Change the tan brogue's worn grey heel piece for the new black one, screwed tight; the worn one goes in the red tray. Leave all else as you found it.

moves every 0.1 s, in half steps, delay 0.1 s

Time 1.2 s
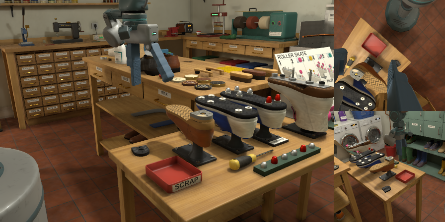C518 R483544450500600499416500554090e431425391

hold
hold
hold
hold
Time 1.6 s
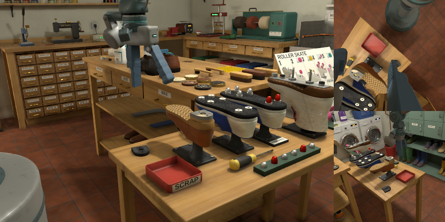C518 R483545450500600499416500554090e431427390

R501502497500504500460
R519512492502528499460
R541526487504556498460
R564540479505584497473
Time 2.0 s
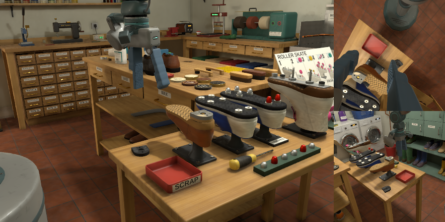C518 R485546450500600500424500564058e432427391

R577548474506602494500
R585554472506612494500
R588556473507614496500
R590558476510614497500
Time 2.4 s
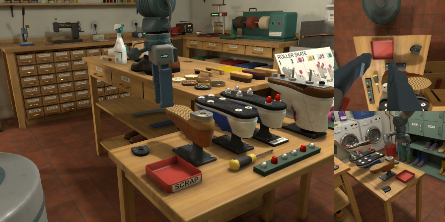C518 R501557445503600502485498599044e441431393

R593558479511614496500
R598558483514614497500
R604558486514614497500
R609558491517614498500
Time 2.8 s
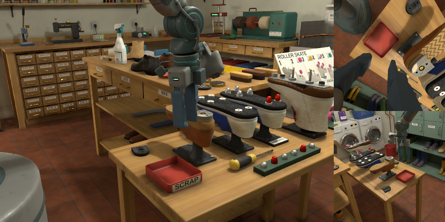C518 R520569441507600506560491579044e455439396

R609558495520612498500
R607558501522612499500
R602556508523612501500
R592556518526610502500
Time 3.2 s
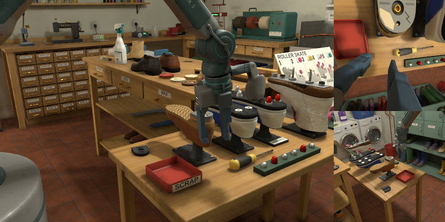C518 R543582440513599511598486511044e471451398

R581556527529608503500
R559550534528598505500
R542542534528586505500
R525532530523568505500
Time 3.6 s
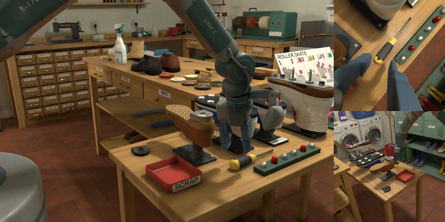C518 R558593446519597517580494441044e482465401

R514522522518548504500
R508510514512526500500
hold
hold
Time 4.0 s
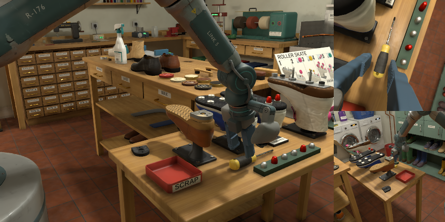C518 R561598450523595521559504419044e485470403

hold
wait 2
R496494500
hold
R496494500
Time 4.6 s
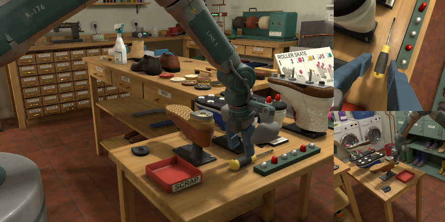C518 R561598450523595521559504420044e484470403

hold
hold
R497516499
R496532502
R497542504
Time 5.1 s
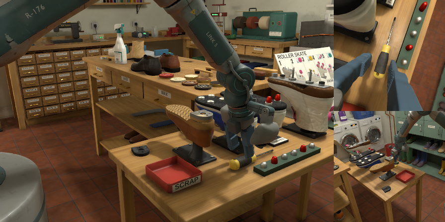C518 R560600450523595521559504420044e485470403

R497536504500498500500
R496532500
R496524500500500500500
hold
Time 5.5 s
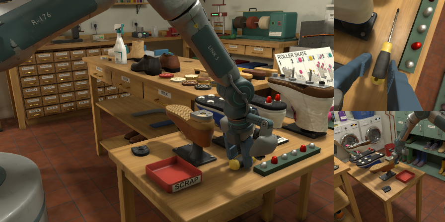C518 R560608450522595521560504420044e487476405

R498502501
hold
hold
R498502501500500500460
R498502501500500500460
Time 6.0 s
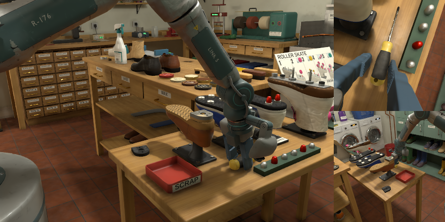C518 R560608450522595521560504420044e488477405

R498502501500500500460
R498502501502500499460
R498502501502500499490
R498502501502500499490
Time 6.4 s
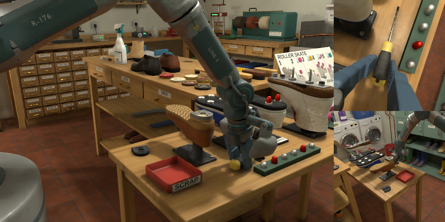C518 R560608450522595521560504420032e488477405

R498502501500500500490
hold
hold
hold
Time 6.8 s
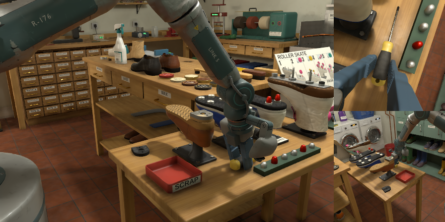C518 R560608450522595521560504420032e488477405

hold
R497476499
R494450497500498500500
R479426482495496507500
R459422463489494517500
R442420448483492523500
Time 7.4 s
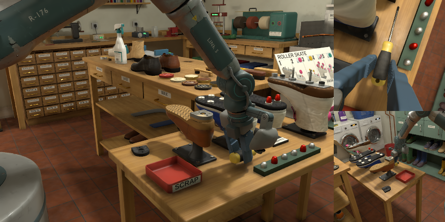C518 R559601449520596520561504420032e485471404

R430420438480490527500
R420418437476486527500
R418418438473484526500
R414418442472480524500
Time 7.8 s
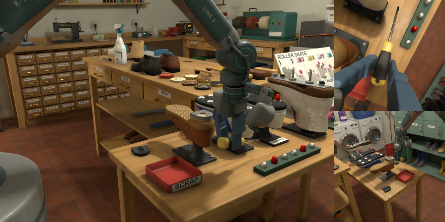C518 R546585438503600509566504425032e478459399

R411418446470478523500
R410416451468478520500
R411418458468476517500
R419426464474476514500
